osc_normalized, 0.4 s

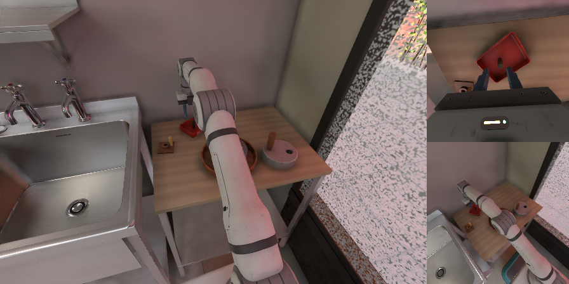R 779 -24 888, 0 0 -100, -6 -100 0, 40. Base. Camera 4 123 1409, 71 -24 -66, -31 -95 0

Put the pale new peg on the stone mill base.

[-0.332, 0.406, 0.058, 0.000, 0.000, 0.000, 0.28, 0.000, 0.000, 0.000]
